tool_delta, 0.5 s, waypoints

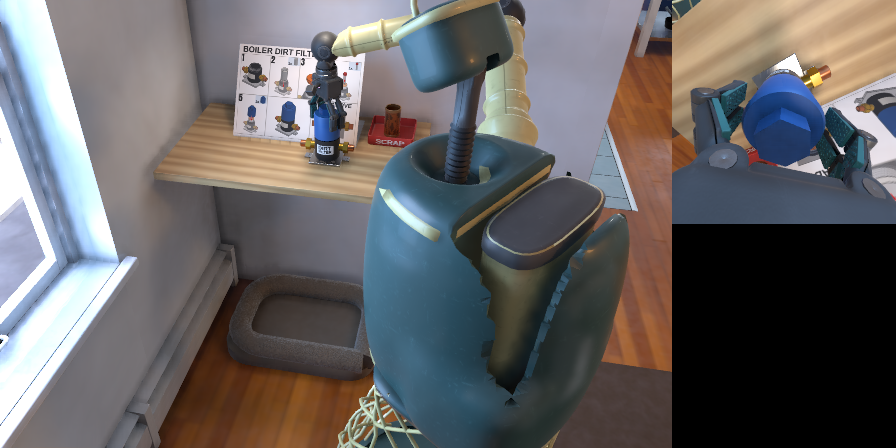R -25 855 1655, 1 100 0, -57 0 82, 95. Base. Camera 987, 0 60 80, 100 0 0

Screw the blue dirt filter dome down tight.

R501499500499500380500 B500500500
